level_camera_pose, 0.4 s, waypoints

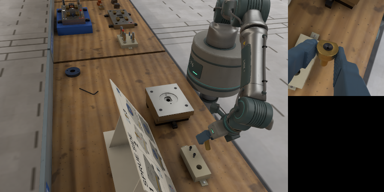R 269 638 564, -15 88 44, 92 -3 39, 37. Base. Camera 1584, 3 63 77, 100 -4 0
R567660391485588544592497539037 B500500500

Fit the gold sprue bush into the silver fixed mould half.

R565659387454577544568498574028
